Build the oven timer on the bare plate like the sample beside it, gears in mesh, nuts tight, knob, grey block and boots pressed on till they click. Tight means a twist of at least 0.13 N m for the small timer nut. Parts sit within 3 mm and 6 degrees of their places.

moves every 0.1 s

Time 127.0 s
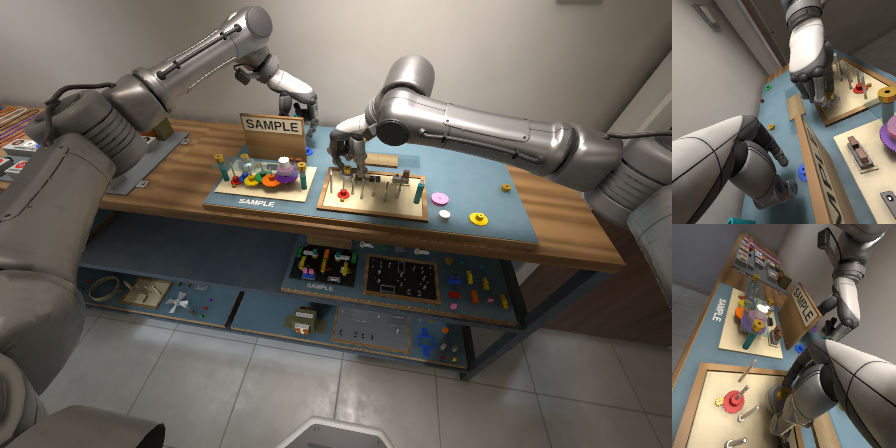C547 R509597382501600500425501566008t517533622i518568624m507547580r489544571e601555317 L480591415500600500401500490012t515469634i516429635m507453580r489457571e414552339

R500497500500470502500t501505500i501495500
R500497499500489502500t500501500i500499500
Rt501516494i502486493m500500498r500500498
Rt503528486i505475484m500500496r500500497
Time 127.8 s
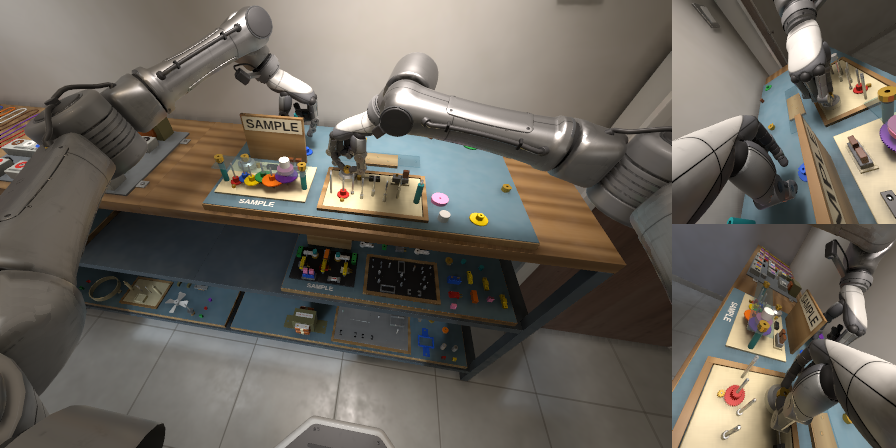C547 R509596382501600499423501564002t518538622i519566623m507547575r490544566e601553317 L480591415500600500401500490012t515469634i516429635m507453580r489457571e414552339

R501499498501552500500t503527487i505474484m500500497r500500497
R501498498501552501500t502519492i503481490
R501498499501534501500t501507498i501493498m500500501r500500501
R502499500500514500500t500499500i500501500
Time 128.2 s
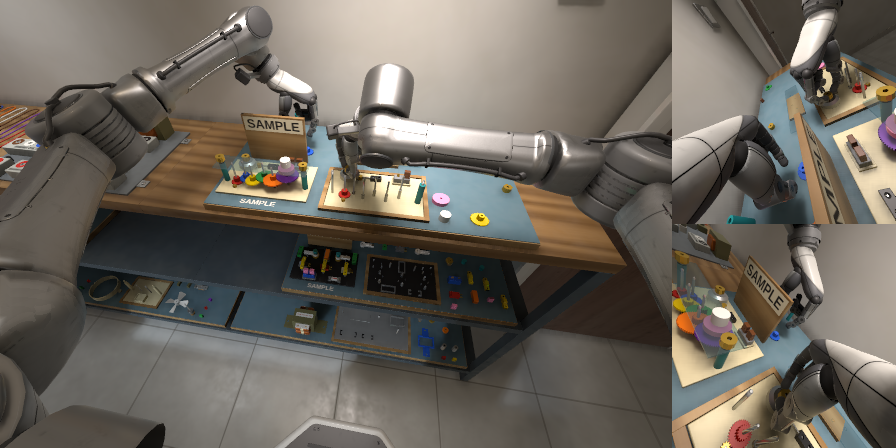C547 R509596381500600500470499596003t517537623i520565624m507547573r490544565e598555319 L480591415500600499401500490012t515469634i516429635m507453580r489457571e415552339

hold
hold
Rt500500499i500501500
Rt500497499i500503499
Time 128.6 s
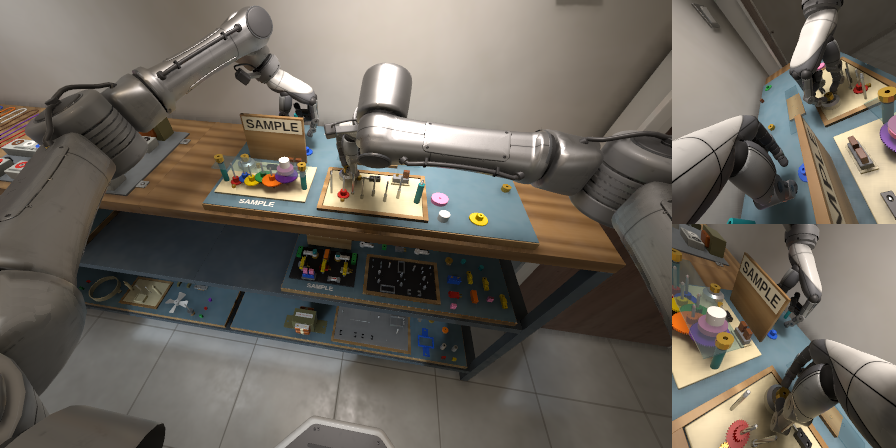C547 R509596382500600500472500596006t517535622i519568624m507547574r490544566e597555319 L480591415500600500401500490012t515469634i516429635m507453580r489457571e414552339

Rt499496499i499504499
hold
Ri499500500m500500503r500500502
Rt500499501i500499501m500500504r500500504
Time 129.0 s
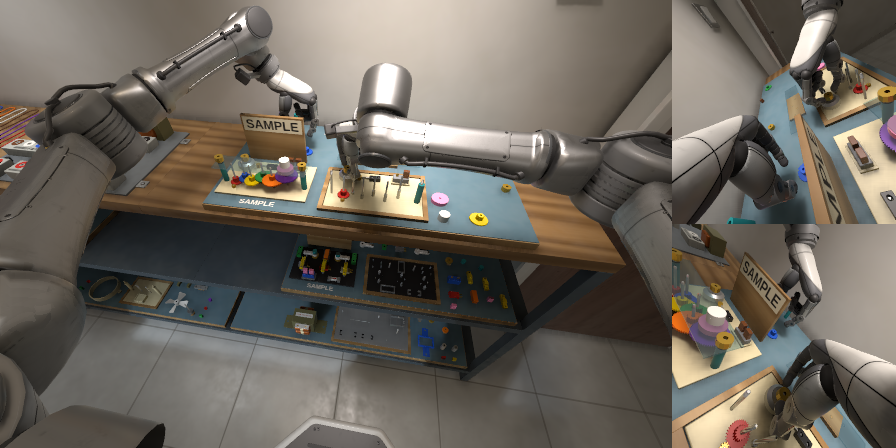C547 R509596382500600500472500596011t517532622i518571623m507547576r490544567e597555319 L480591415500600500401500490012t515469634i516429635m507453580r489457571e414552339

Ri500499501m500500504r500500504
R501499498500496500500m500500503r500500503
R501499499500477500500r500500502
R501499499500457500500t501502500i500498500
